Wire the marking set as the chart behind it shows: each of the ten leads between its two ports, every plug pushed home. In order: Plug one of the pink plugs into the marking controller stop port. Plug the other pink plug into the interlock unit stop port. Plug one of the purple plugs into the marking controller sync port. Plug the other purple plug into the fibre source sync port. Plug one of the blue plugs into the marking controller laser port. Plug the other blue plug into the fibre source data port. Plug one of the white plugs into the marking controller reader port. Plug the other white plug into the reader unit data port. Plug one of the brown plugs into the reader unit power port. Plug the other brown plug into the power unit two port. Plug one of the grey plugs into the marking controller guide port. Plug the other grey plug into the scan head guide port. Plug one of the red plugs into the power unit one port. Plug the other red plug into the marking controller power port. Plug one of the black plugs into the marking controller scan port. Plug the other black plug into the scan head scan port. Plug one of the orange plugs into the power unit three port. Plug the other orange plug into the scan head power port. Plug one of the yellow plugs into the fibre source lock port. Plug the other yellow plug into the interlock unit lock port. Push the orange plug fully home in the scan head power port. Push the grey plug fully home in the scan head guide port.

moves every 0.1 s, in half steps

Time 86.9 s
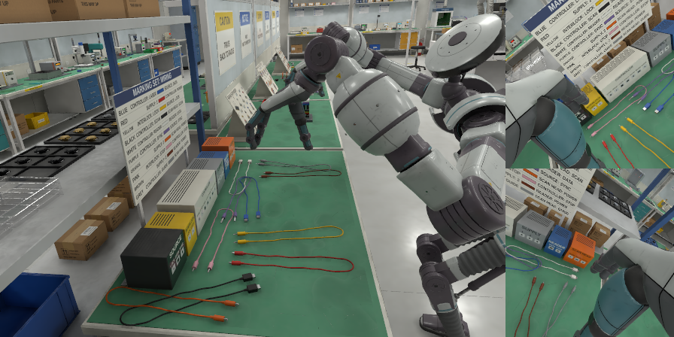C524 R554585625499600500406499533119t521486652i530630654m506630655e646569703 L516586471501600500595499468119t521514652i530370654m506370654e607605409

hold
R500496500 L500496500
R500486500e488514497 L502488501e493498506
R503474499e481518494 L502476501e493490508
R501466498e480510492 L500464500e492482510
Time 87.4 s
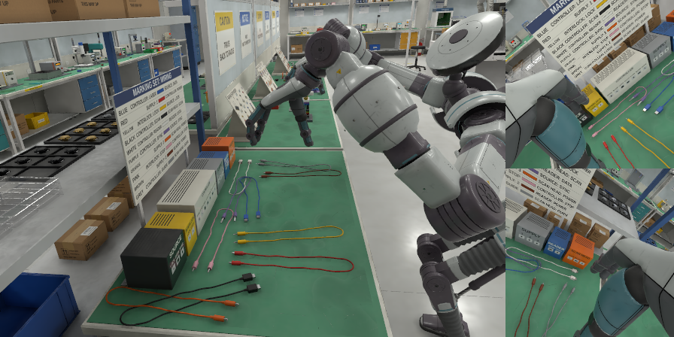C524 R554581625499600500406499533119t521486652i530630654m506630655e644571702 L517582471500600500595500468119t521514652i530370654m506370654e606604410

R500456500e482496491 L501454498e488474513
R502446501e483488489 L503446499500500500500e485470516
R502444501e486482488 L500444500e485464516
R500450500502500501500e489478489 L500450500e492464510
R500456500e493476491 L499456502e494466509
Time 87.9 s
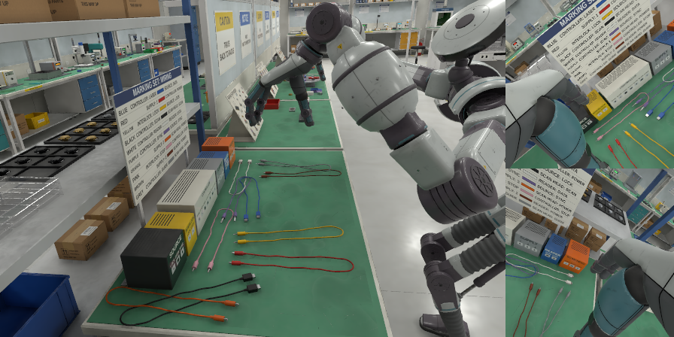C524 R554567625499600500406499533119t521486652i530630654m506630655e640567699 L517568470500600500595500468119t521514652i530370654m506370654e603596413

R500456500e495474491 L500456500e497464507
R500454500e497470492 L500454500499500502500e498460506
R501454498500500500500e497472492 L500452500e498462506
R501456498e497472492 L502456501e498462506
R500458500e499472493 L500460500e501462503
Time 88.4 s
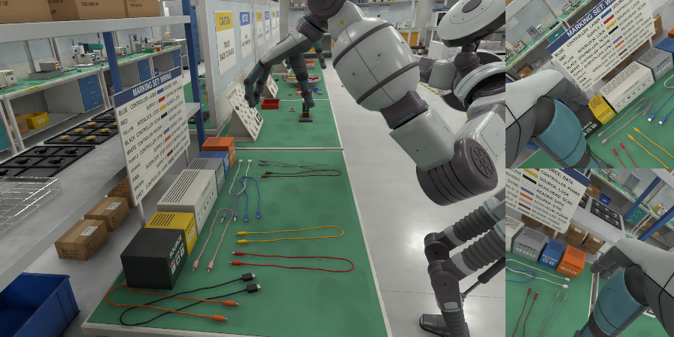C524 R554556624498600500406498533119t521486652i530630654m506630655e639560697 L517557471500600500595500468119t521514652i530370654m506370654e602586415

R499462502e500472494 L501462498e501464503
R500462500e500472494 L501460498e500464504
R501456498e499470491 L502454501e500460506
R501452498e500466489 L500452500e500456504
R500458500e501470492 L500458500e503460503
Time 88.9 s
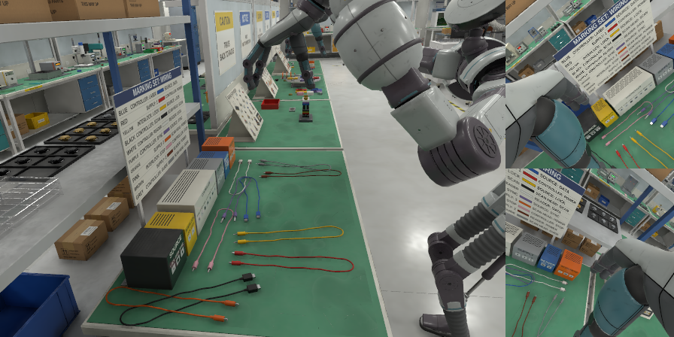C524 R554545624498600500406498533119t521486652i530630654m506630655e639552695 L517546470499600500595501467119t521514652i530370654m506370654e602575416

R502464501e503474493 L500464500e505464504
R500460500e504472491 L500460500e505460504
R500460500e504472489 L500460500e505458504
R500468500500500500500e503480486 L499466502e507462505
R497476501e507482488 L497474501e512464503
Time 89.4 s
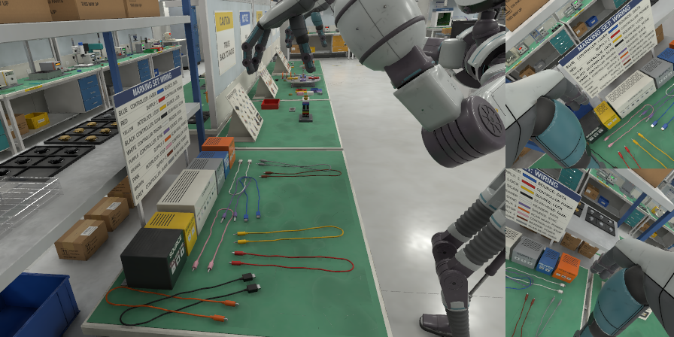C524 R555534625498600500406498533119t521486652i530630654m506630655e639545692 L517535470500600500595500468119t521514652i530370654m506370654e603565417

R495490502500500500500e505494487 L497488501501500498500e510474502
R495506502499500497500e496514488 L496504500e503494503
R496510500e492518493 L495508502
hold
hold
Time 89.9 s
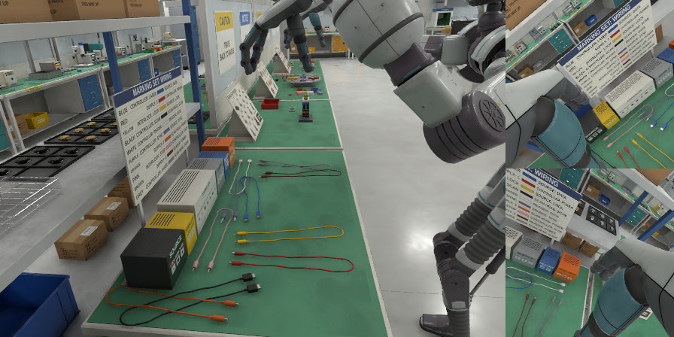C524 R553535625500600499406500533119t521486652i530630654m506630655e639547690 L516536471501600500595499468119t521514652i530370654m506370654e604563418

hold
hold
Li499500500m500506500
Li496500500m500535495
Li494500499m501564471
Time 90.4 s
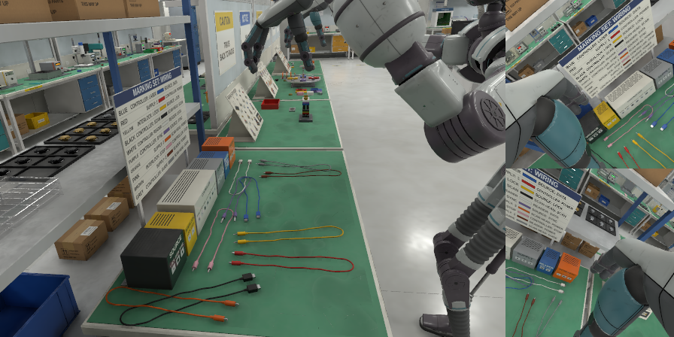C524 R554535625499600500406500533119t521486652i530630654m506630655e639546689 L516536471500600500595500468117t521514652i529370654m506381654e604563418

Li493500499m502563449
Lm503538447
Lm502514467
hold
Lm500501496
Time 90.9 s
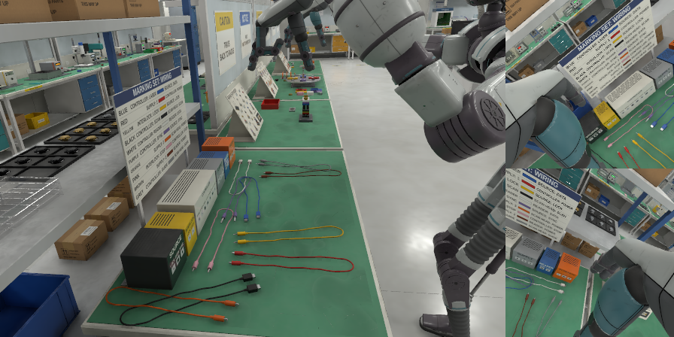C524 R554535625499600500406499533119t521486652i530630654m506630655e639546689 L516535471500600500595500468085t522514652i522370652m509446595e604563418

Lm500500498
hold
Ri499500500m500495500
Ri496500500m500471496
Ri494500499m501438475
Ri493500499m502436452
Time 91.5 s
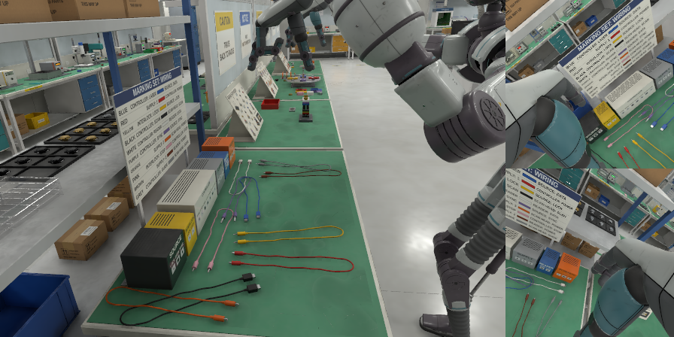C524 R554535625499600500406499533114t521486652i527629654m506611653e639546689 L516535471500600500595500468085t522514652i522370652m509446593e604563418

Rm502458448
Rm502484467
hold
Rm501498493
hold
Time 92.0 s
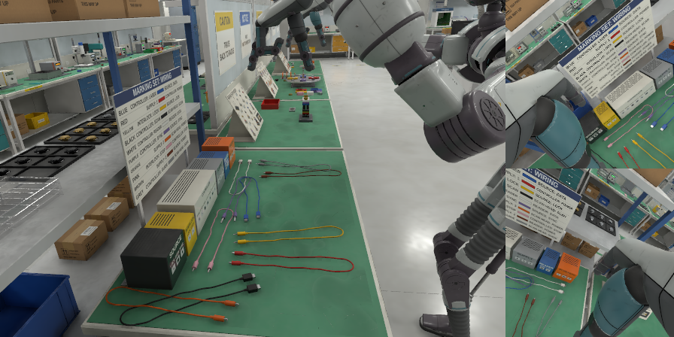C524 R554535625499600500406499533086t521486652i522630653m508555598e639546689 L516535471500600500595500468085t522514652i522370652m509446593e604563418

Ri500497501m500500496 Li500503501
R515500495t500503501i500489502e511486509 Lt500496501i500511502
R538502487t500507502i500486502e529466525 L500502500t500493501i500514502e507492492
R554502483t500510501i500486501e544448535 L503504499t500490501i500514501e512486486
R561504482500500500500t500511501i500489500e549444535 L505504498t500490500i500511500e513486484
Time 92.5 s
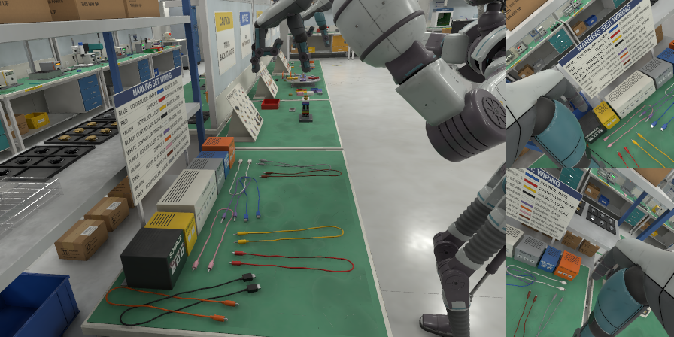C524 R560535623499600500406499533072t522493654i522615655m509555593e644540694 L516536471501600500595499468071t522507653i522385655m509446593e605562417

R547500485t500510500i500489500e538456524 Lt500490500i500511500e509490489
Rt500510500i500489495 L500500500500500500500t500490500i500511495
R501502498t500510499i501489489 Lt500489500i501511489
Rt500510499i502490484 Lt500490499i502510485
Rt500508496i502491485 Lt500489493i502509486
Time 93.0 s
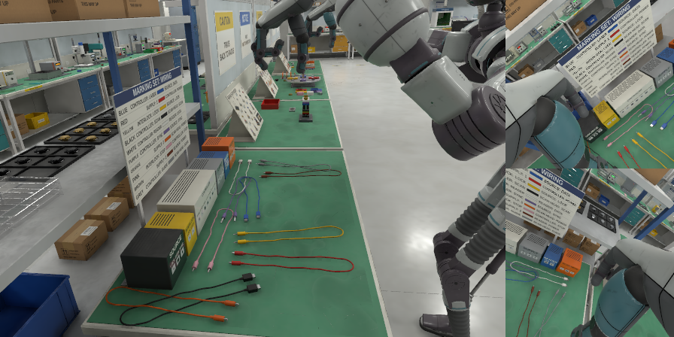C524 R566536621499600500406499533049t522508653i523598647m509555593e649535697 L517536471501600500595499468048t522492653i523402647m509446593e606560415

Rt501509490i502491491 Lt502488485i502509491
Rt502511483i502491497 Lt502489482i502509496
R504496500t502510484i501490500 L504496500t501492487i501509499
Rt501509489i501495500 L503498499t500492494i500505500
Rt500509496i500495500 Lt500491498i500505500
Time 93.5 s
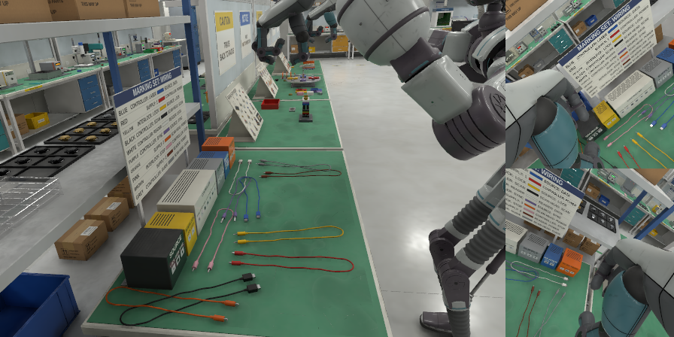C524 R566535621499600500406499533024t524525634i526582636m509555593e649534697 L517536471501600500595499468023t524474634i526417635m509446593e606560415

Rt500509499 Lt500492499
Ri500498500 Lt500494499i500503500
Rt500503500 Lt500498500
Rt500502500 Lt500498500
Rt500502500 Lt500498500 B501502501
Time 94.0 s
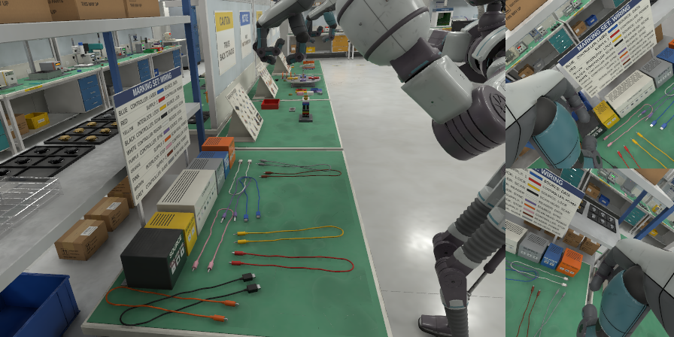C524 R566535621499600500406499533013t524534634i526580635m509555593e649534697 L517536470501600500595499468012t524466633i526420635m509446593e606560415

R500500500t500500499i500498499 Lt500500499i500502499 B504506503
Rt501505497i501493497m500500497 Lt501496498i501506498m500500497 B508512505
Rt500502500i500499500m500499500 Lt500499500i500499500m499500500 B512517507
Rt500503499i500498499m500500499 Li500498501m500500501 B516522509
Rt500499501i500504501m500500502 B519526512
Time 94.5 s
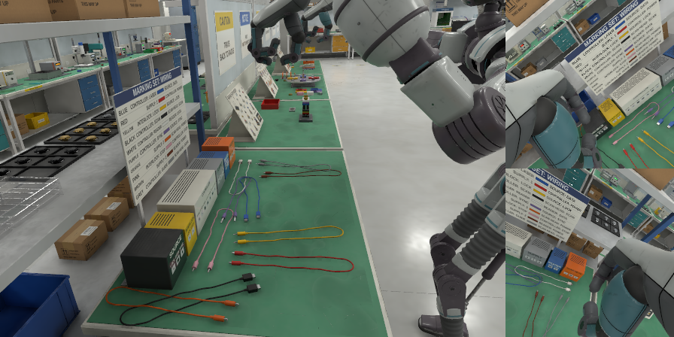C524 R560535615499600499405499532008t524537632i526577634m509554592e640535691 L514536464500600500595499469008t524463632i526423635m508446592e603560408

Ri500503501 B521530513
Rt500499501 B522533514
B524536515
B525538517
B526539517
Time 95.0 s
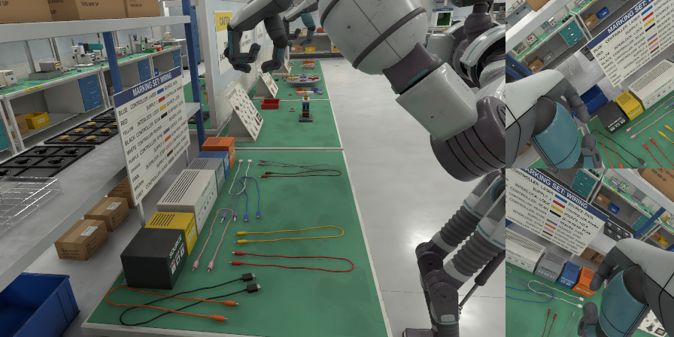C524 R539535592499600500403499526010t524537633i526580635m509554593e616534674 L500536439501600500597499475010t524463633i526421636m509446593e593560390

B527539517
B527539517
B526538517
B525536516
B523533515
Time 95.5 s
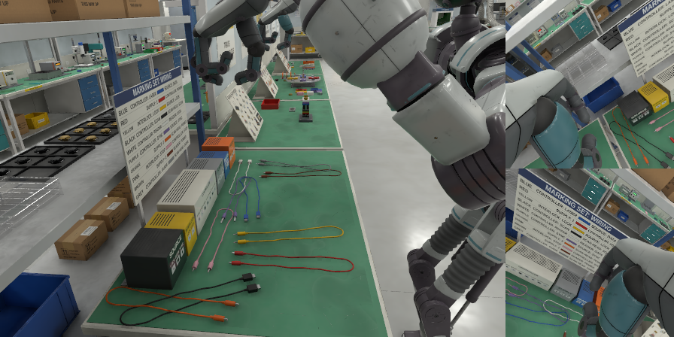C524 R516535566499600500402500520010t524537633i526580635m509554593e589534653 L488536410501600500598499480010t524463633i526421636m509446593e584560368

B521531513
B518527512
B516523510
B513518508
B509513505
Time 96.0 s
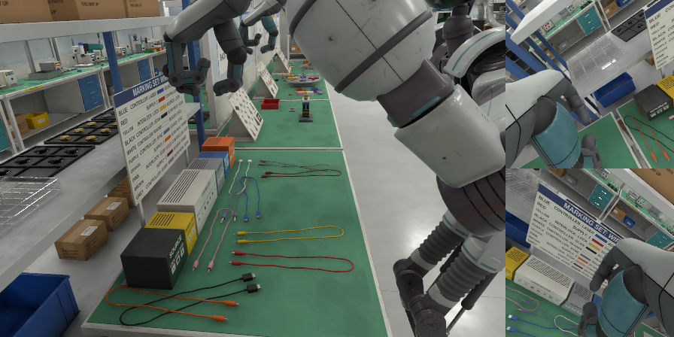C524 R503535548499600500401500516010t524537633i526580635m509554593e572534638 L480536391501600500599499484010t524463633i526421636m509446593e579560353

B505508504
hold
hold
hold
hold
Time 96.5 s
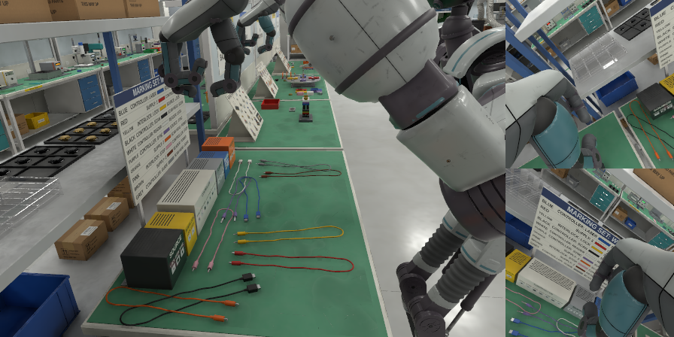C524 R502535545499600500401499516010t524537633i526580635m509554593e569534635 L480536389501600500599499485010t524463633i526421636m509446593e578560350

hold
hold
hold
hold
hold
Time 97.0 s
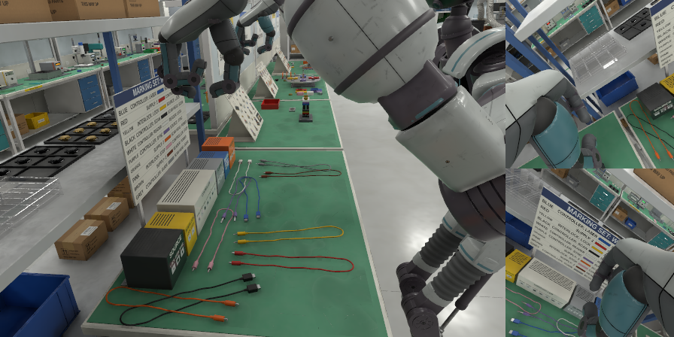C524 R501535545499600500401499515010t524537633i526580635m509554593e569534635 L480536388501600500599499485010t524463633i526421636m509446593e578560350

hold
hold
hold
L498502499
L497504501497498501500e506494496
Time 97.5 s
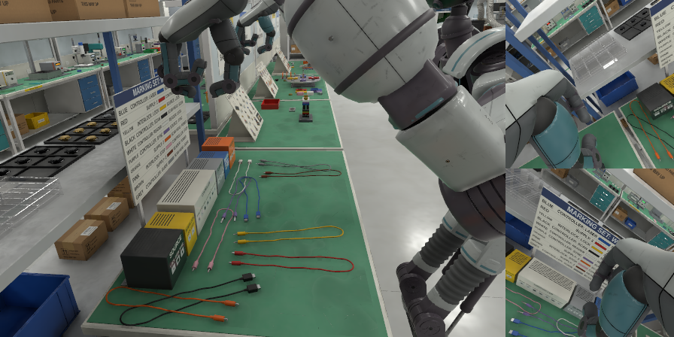C524 R501535545499600500401499515010t524537633i526580635m509554593e569534635 L480536389501600500599499485010t524463633i526421636m509446593e578560350

L498508506495496502500e512490492
L498512506492494503500e518488488
L495518507491494505500e518486488
L493524506490492504500e524484484
L493530506489492506500e529480482
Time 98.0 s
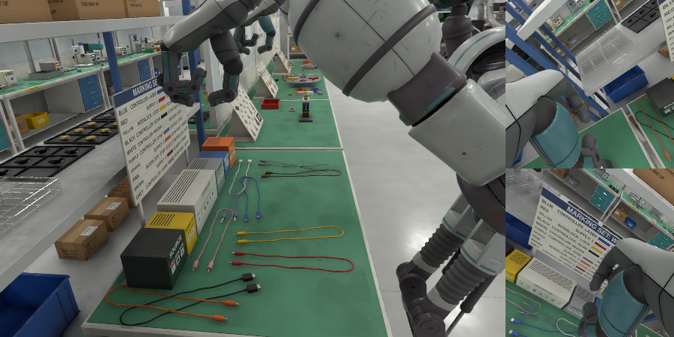C524 R501535545499600500401499516010t524537633i526580635m509554593e569534635 L479541390498600492600501491010t524463633i526421636m509446593e582557347

L496538505489492506500e534480479
L499544502489492506500e539478479
L502554501489492506500e546480476
L506564500489494506500e551480475
L512574496491494505500e553480476
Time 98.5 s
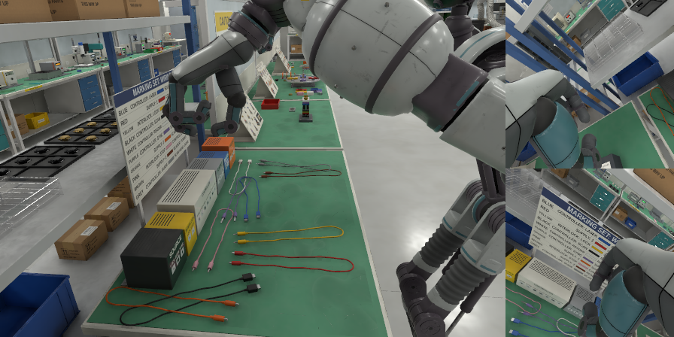C524 R501535545499600500401499515010t524537633i526580635m509554593e569534635 L478553390494598482600505497010t524463633i526421636m509446593e592552342

L517582494494496504500e557482476
L522590494495496502500e559486476
L531596493497496503500e564488476
L539600494e565488477
L547608495503500499500
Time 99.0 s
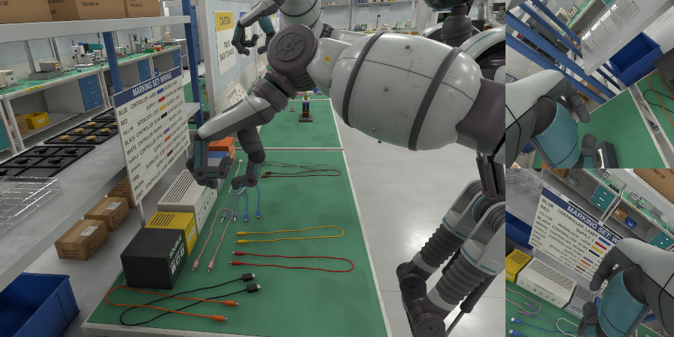C524 R501536545500600500401500515010t524537633i526580635m509554593e569535635 L485577388493597477600508501010t524463633i526420636m509446593e608548336

L551602497505500498500
L558606500508500497500
Re500502500 L563604504510500497500e565502488
L567598510512500496500e561506488
L571598516514500497500e563512489
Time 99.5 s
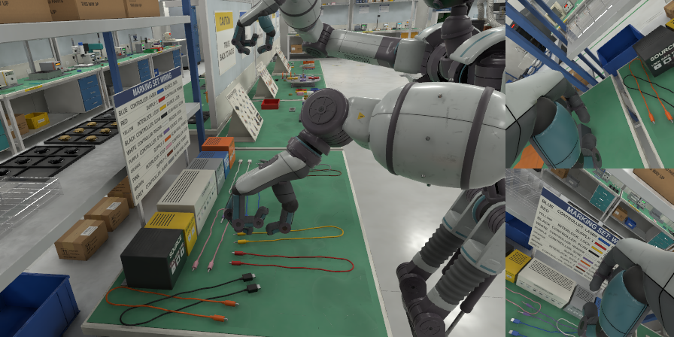C524 R501535545499600499401499515010t524537633i526580635m509554593e569534635 L503606390495599484600505501010t524463633i526420636m509446593e624548332

L572594518515500495500e559512492
L563572519513500494500e545508496
L559564519513500494500e539508499
L552556521512500496500e538510498
L545544518512500496500e532510500
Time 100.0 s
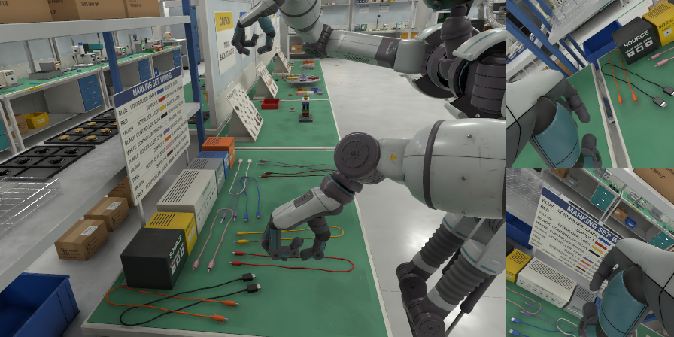C524 R501535545499600500401499515010t524537633i526580635m509554593e569535635 L518623396498600495600502502010t524463633i526420636m509446593e637551331

L534532516510500497500e527504498
L526526510508500497500e514506502
L514512508
L507508503
hold
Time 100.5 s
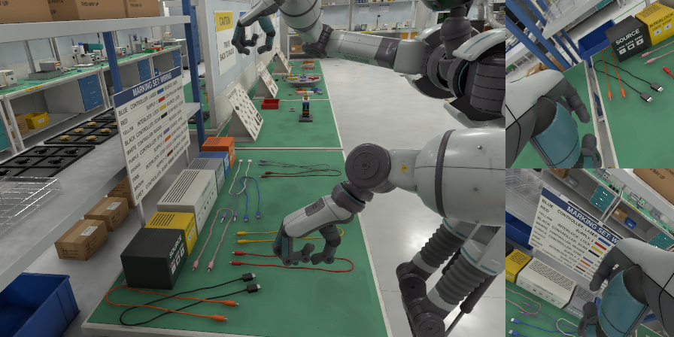C524 R501535545499600500401499515010t524537633i526580635m509554593e569535635 L523627398500600500600500502010t524463633i526420636m509446593e641552331

hold
hold
L500500500
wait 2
L497502501
hold
L498502499
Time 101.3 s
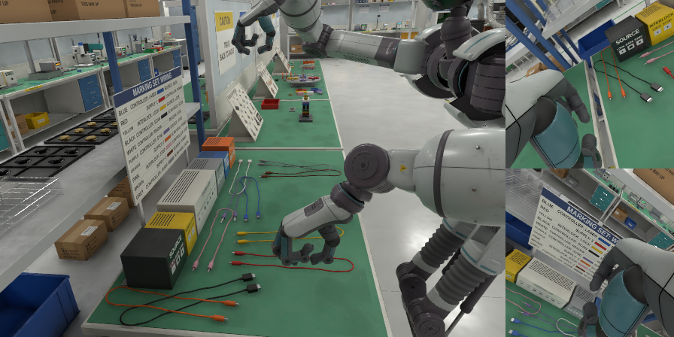C524 R501535545499600500401499516010t524537633i526580635m509554593e569535635 L523628398500600500600500502010t524463633i526420636m509446593e641552331

hold
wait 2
R497504497
R489512491498502499500
R478526480499504497500
R464540471498506495500
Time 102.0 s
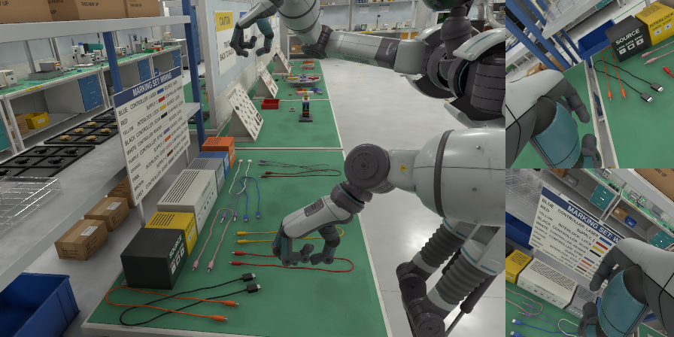C524 R499538544500600499401500517010t524537633i526580635m509554593e567536633 L523628398500600500600500502010t524463633i526420636m509446593e641552331

R456556459498508495500
R449570449498508495500
R444584441497510497500
R443596434498512495500e459538442
R442610425498514495500e458544433
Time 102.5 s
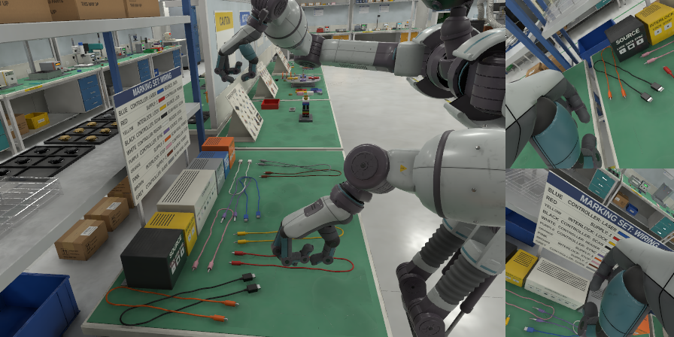C524 R488554532505600497403505524010t524537633i526580635m509554593e557544621 L523628398500600500600500502010t524463633i526420636m509446593e641552331

R444620415499514497500e457550424
R449634408499514497500e458562418
R455642404501514498500e460566413 L500502500
R462644403503512499500e464568408
R471646400504512501500e469568406
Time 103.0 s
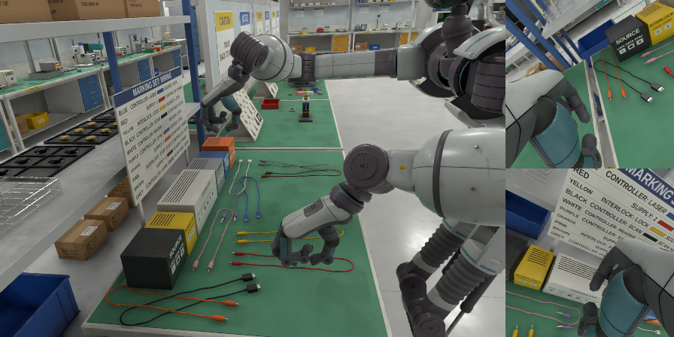C524 R473591507509599496407510537010t524537633i526580635m509554593e547559599 L523628398500600500600500502010t524463633i526420636m509446593e640551331

R483644398503512503500e475568406
R493638400503510503500e484566407
R500630403502508505500e490564407
R505620407503508508500e497560412
R511614414503506508500e499556416
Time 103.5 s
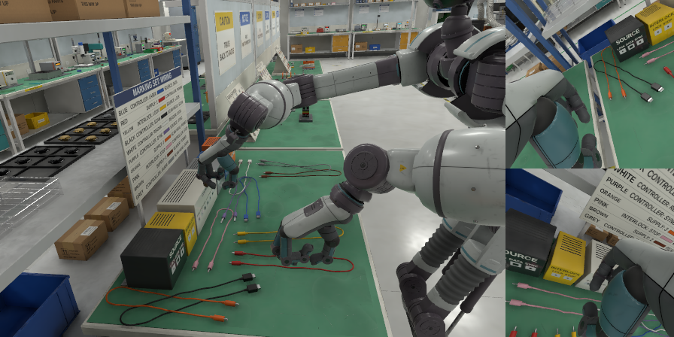C524 R471622484507600498411508544010t524537633i526580635m509554593e543576574 L523628398500600500600500502010t524463633i526420636m509446593e640551331

R515598420501506507500e503550424
R516584429501504507500e505542433
R518570438501502507500
R516554450501502507500
R513540462
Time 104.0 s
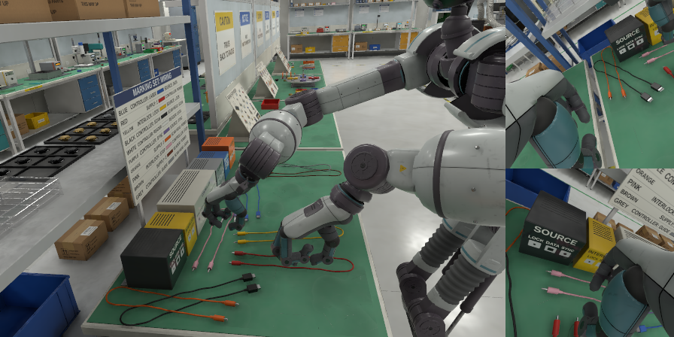C524 R475646464501600500412501548010t524537633i526580635m509554593e544586557 L523628398500600500600500502010t524463633i526420636m509446593e640551331

R508528475
R506516485499500502500
hold
hold
hold
